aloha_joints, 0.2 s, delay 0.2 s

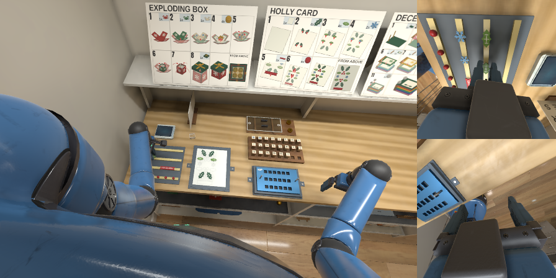R joints 19 18 79 0 -97 -19, 521 -367 117, 0 0 -100, 0 -100 0, 94. L joints 38 9 77 0 -86 60, 401 468 35, 0 0 -100, 99 15 0, 18. Torso joints 814. Base. Head 23 58. Camera 94 27 919, 49 21 -85, 39 -92 0
[0.666, 0.159, 1.339, -0.002, -1.498, 1.052, 0.19, 0.331, 0.313, 1.381, 0.000, -1.694, -0.331, 1.00, 0.814, 0.000, 0.000, 0.000, 0.398, 1.011]

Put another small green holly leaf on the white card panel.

[0.502, 0.072, 1.492, -0.004, -1.564, 1.176, 0.00, 0.331, 0.313, 1.381, 0.000, -1.694, -0.331, 1.00, 0.814, 0.000, 0.000, 0.000, 0.397, 1.011]
